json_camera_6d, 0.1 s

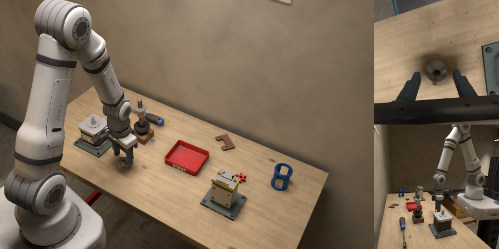R -220 114 1301, -3 74 68, -74 -47 48, 59. Base. Camera 1012, 2 -74 -68
{"arm": {"position": [-0.220, 0.114, 1.301], "rotation": [-0.674, 0.485, -0.557, -0.738, -0.471, 0.483], "gripper": 0.059}, "base": [0.000, 0.000, 0.000]}

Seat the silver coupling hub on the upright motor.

{"arm": {"position": [-0.221, 0.130, 1.314], "rotation": [-0.680, 0.488, -0.547, -0.733, -0.475, 0.487], "gripper": 0.059}, "base": [0.000, 0.000, 0.000]}
